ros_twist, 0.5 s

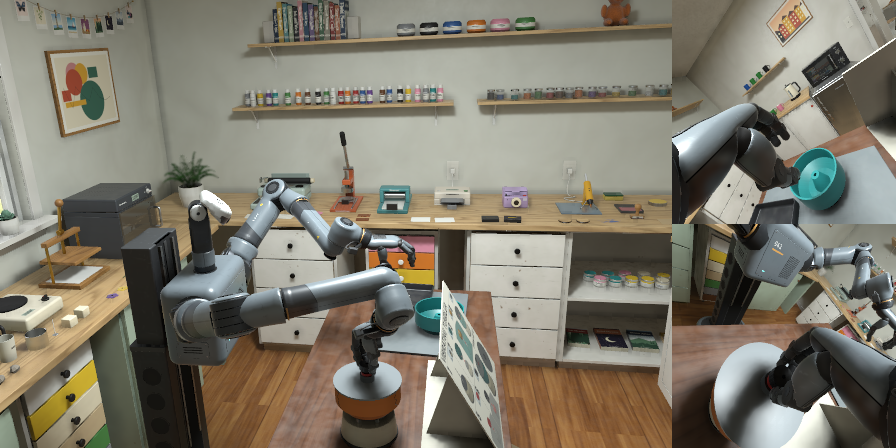R 551 -289 193, 0 2 -100, -57 82 1, 29, tips 16 23 124, 25 68 126, 6 67 125, -14 43 56. L 617 188 248, 45 8 -89, -87 -18 -45, 44, tips 17 -17 123, 26 -77 124, 6 -77 125, -15 -78 121. Base. Camera 688 -1488 943, -15 94 -31, 99 15 -5

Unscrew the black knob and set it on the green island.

right_twist: {linear: {x: 0.002, y: 0.001, z: -0.002}, angular: {x: -0.01, y: 0.03, z: -1.71}}
right_gripper: {position: 0.043}
right_thumb: {thumb_x: 0.001, thumb_y: -0.012, thumb_z: 0.000}
right_index: {index_x: 0.002, index_y: 0.018, index_z: -0.002}
right_middle: {middle_x: 0.000, middle_y: 0.019, middle_z: -0.001}
right_ring: {ring_x: 0.000, ring_y: -0.002, ring_z: 0.010}
left_twist: {linear: {x: 0.000, y: 0.000, z: 0.000}, angular: {x: 0.00, y: 0.00, z: 0.00}}
left_gripper: {position: 0.044}
left_thumb: {thumb_x: 0.000, thumb_y: 0.000, thumb_z: 0.000}
left_index: {index_x: 0.000, index_y: 0.000, index_z: 0.000}
left_middle: {middle_x: 0.000, middle_y: 0.000, middle_z: 0.000}
left_ring: {ring_x: 0.000, ring_y: 0.000, ring_z: 0.000}
cmd_vel: {linear: {x: 0.000, y: 0.000}, angular: {z: -0.002}}
